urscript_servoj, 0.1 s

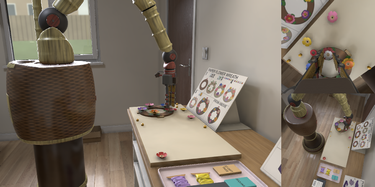R joints 4 40 39 75 1 26 51, 629 -42 78, 0 0 -100, -83 -56 0, 32. Torso joints 406. Base. Camera -34 -1180 445, 38 90 -22, 92 -39 -2
servoj([0.0737, 0.7037, 0.6723, 1.3043, 0.0102, 0.4531, 0.8939])
rq_move(193)
set_torso([0.406])
set_base([0.000, 0.000, 0.0000])

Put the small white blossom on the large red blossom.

servoj([0.0728, 0.7191, 0.6736, 1.2945, 0.0088, 0.4471, 0.8961])
rq_move(162)
set_base([0.000, 0.000, -0.0001])
